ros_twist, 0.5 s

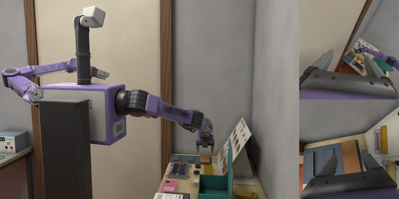R 692 -437 871, 57 8 -82, 14 -99 0, 75. L 533 150 1332, 54 -78 -32, -77 -61 20, 94. Base. Camera -1094 -721 1446, 93 34 -14, 34 -94 -1

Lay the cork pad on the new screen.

right_twist: {linear: {x: 0.024, y: 0.004, z: -0.074}, angular: {x: 0.00, y: 0.00, z: 0.00}}
right_gripper: {position: 0.075}
left_twist: {linear: {x: 0.000, y: 0.000, z: 0.000}, angular: {x: 0.00, y: 0.00, z: 0.00}}
left_gripper: {position: 0.094}
cmd_vel: {linear: {x: 0.000, y: 0.000}, angular: {z: 0.000}}
